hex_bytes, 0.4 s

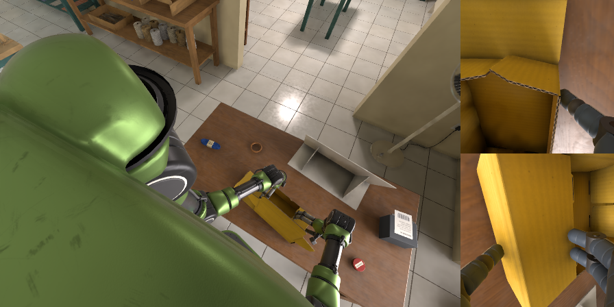R 337 961 154, -46 82 34, -56 -57 61, 73, tips 0 -46 145, 12 42 146, -12 45 146. L 223 969 314, 0 99 -16, 73 11 67, 107, tips 0 31 146, 12 -94 133, -12 -93 134. Base. Camera 1810, 0 88 48, 100 0 0

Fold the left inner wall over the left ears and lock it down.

7F979A87F80080080091180080080080080080080080080080080080080080080044E800800800800800800800800800800800800
